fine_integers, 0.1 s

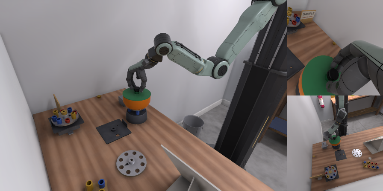R 698 -83 1053, -1 0 -100, 50 -87 0, 37, tips 19 28 148, 31 85 150, 8 83 149, -13 50 70. Base. Camera 922 596 1401, -31 -82 -48, -94 34 3
69781,-8325,105342,-30318,-8144,153,3650,1944,2834,14796,3065,8473,14986,786,8316,14904,-1303,4991,7017,0,0,0

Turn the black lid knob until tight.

69762,-8410,105331,-28514,-13167,-35,3693,1944,2734,14896,3049,8370,14985,786,8395,15002,-1303,4891,7717,-6,0,-3
